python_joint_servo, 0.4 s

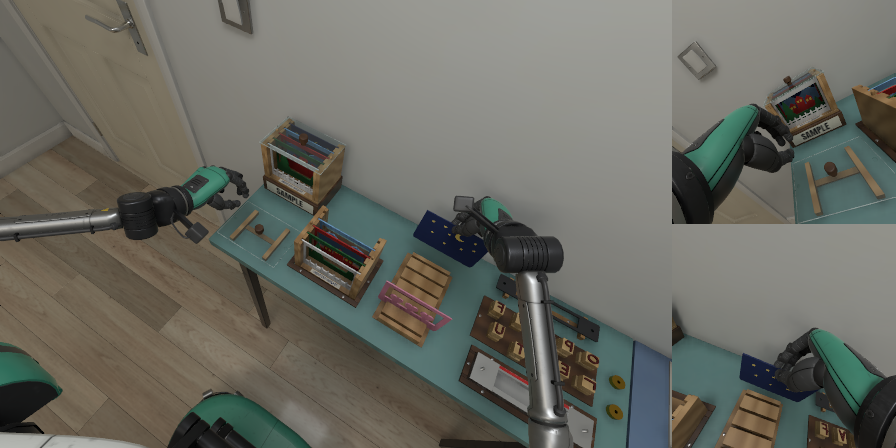R joints 77 36 -53 79 56 -64 41, 694 -154 197, 13 32 -94, 99 -3 13, 0, tips 15 41 124, 23 53 125, 6 53 125, -10 40 58, -21 39 53. L joints 35 85 -41 128 18 -40 81, 532 286 128, 46 -13 -88, -89 -7 -45, 10, tips 15 -34 124, 24 -59 125, 6 -59 125, -10 -40 66, -21 -39 60. Torso joints 236. Base. Camera 243 -86 726, 50 22 -84, 52 -85 9
right.servo_j([1.342, 0.632, -0.919, 1.375, 0.971, -1.109, 0.709])
right.gripper.move(0.000)
right.move_thumb(0.015, 0.041, 0.124)
right.move_index(0.023, 0.053, 0.125)
right.move_middle(0.006, 0.053, 0.125)
right.move_ring(-0.010, 0.040, 0.058)
right.move_little(-0.021, 0.039, 0.053)
left.servo_j([0.605, 1.490, -0.722, 2.232, 0.310, -0.694, 1.414])
left.gripper.move(0.010)
left.move_thumb(0.015, -0.034, 0.124)
left.move_index(0.024, -0.059, 0.125)
left.move_middle(0.006, -0.059, 0.125)
left.move_ring(-0.010, -0.040, 0.066)
left.move_little(-0.021, -0.039, 0.060)
torso.move(0.236)
base.move(0.000, 0.000, 0.000)

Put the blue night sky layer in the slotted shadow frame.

right.servo_j([1.422, 0.552, -0.922, 1.446, 0.920, -1.244, 0.835])
right.move_thumb(0.017, 0.059, 0.116)
right.move_index(0.021, 0.044, 0.122)
right.move_middle(0.005, 0.045, 0.121)
right.move_ring(-0.011, 0.041, 0.056)
right.move_little(-0.021, 0.040, 0.051)
left.servo_j([0.605, 1.489, -0.722, 2.232, 0.310, -0.694, 1.413])
left.move_thumb(0.015, -0.035, 0.124)
left.move_index(0.024, -0.059, 0.126)
left.move_middle(0.006, -0.060, 0.125)
